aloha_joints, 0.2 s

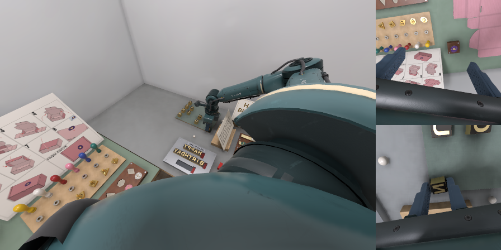R joints 71 77 -106 96 -99 56 -5, 368 -452 31, 0 0 -100, 46 -89 0, 29. L joints -28 123 35 93 119 -91 21, 433 392 400, 0 0 -100, 0 100 0, 110. Torso joints 468. Base. Head -41 49. Camera 88 -51 592, 49 -43 -75, -66 -75 0
[-0.480, 2.144, 0.610, 1.628, 2.074, -1.590, 0.368, 1.00, 1.238, 1.348, -1.851, 1.678, -1.736, 0.980, -0.084, 0.26, 0.468, 0.000, 0.000, 0.000, -0.716, 0.856]

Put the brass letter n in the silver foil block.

[-0.480, 2.144, 0.610, 1.628, 2.074, -1.590, 0.368, 1.00, 1.238, 1.348, -1.851, 1.677, -1.735, 0.980, -0.084, 0.01, 0.468, 0.000, 0.000, 0.000, -0.716, 0.856]
